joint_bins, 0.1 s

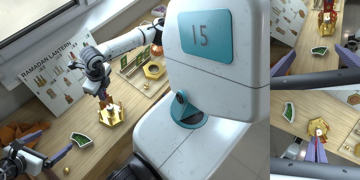R joints 95 -1 -81 85 -86 100 64, 398 74 252, 0 -1 -100, 38 -92 1, 2. L joints -1 57 29 115 -80 98 -44, 384 330 243, 28 -61 -74, -91 -41 0, 128. Torso joints 386. Base. Camera 18 248 978, 37 -35 -86, -69 -72 0

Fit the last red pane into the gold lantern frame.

125 125 126 127 126 124 134 0 128 128 128 128 128 128 128 255 128 128 128 128
